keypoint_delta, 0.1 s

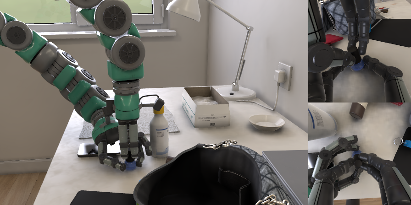R -63 343 692, 1 100 -1, 7 -1 -100, 8, tips 0 -19 144, 12 6 145, -12 6 146. L -69 371 692, 47 38 -80, -88 22 -42, 38, tips 0 16 144, 12 -54 147, -12 -25 147. Camera 390, 0 30 95, 100 2 0

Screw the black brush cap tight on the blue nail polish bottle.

R500505499502500492496500508t500522490i500485493m500487494 L500500501515497508486504495t500489496i500500500m500518493
